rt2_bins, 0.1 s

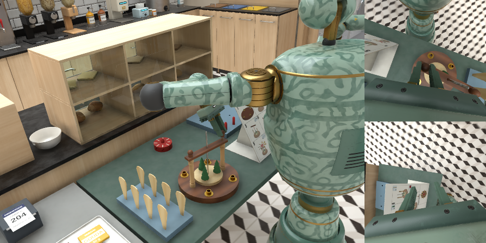R 452 -318 347, 39 -10 -92, -61 -78 -17, 46. L 255 276 210, -40 -30 -86, -59 80 0, 20. Base. Camera -751 676 853, 85 -21 -48, -27 -96 -7

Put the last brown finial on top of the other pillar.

0 128 128 128 128 128 128 149 128 128 125 128 128 128 254 128 128 128
